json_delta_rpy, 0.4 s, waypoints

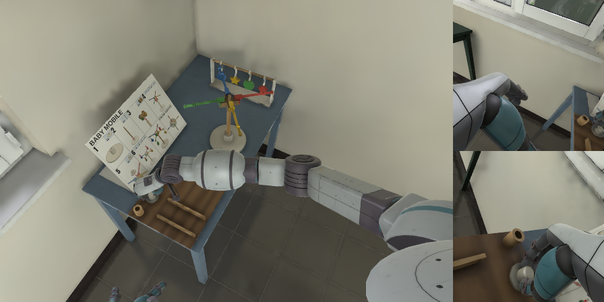R 854 -2 39, 16 -13 -98, 63 77 0, 17, tips 20 39 153, 34 78 155, 8 75 153. L 547 262 223, 43 -54 -72, -63 -75 19, 119, tips 21 14 152, 30 -130 154, 6 -130 154. Base. Camera 248 224 1251, 36 -41 -84, -73 -68 2

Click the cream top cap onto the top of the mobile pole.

{"right": {"position": {"x": -1.1, "y": -15.4, "z": 48.3}, "rotation": {"roll": 0.0, "pitch": 0.0, "yaw": -0.3}, "grip": 0.03, "thumb": {"thumb_x": 3.1, "thumb_y": 13.3, "thumb_z": -3.4}, "index": {"index_x": -1.6, "index_y": -11.1, "index_z": -2.8}, "middle": {"middle_x": 0.2, "middle_y": -2.8, "middle_z": -0.6}}, "left": {"position": {"x": 0.0, "y": 0.0, "z": -0.3}, "thumb": {"thumb_x": -0.1, "thumb_y": 0.0, "thumb_z": 0.0}}}
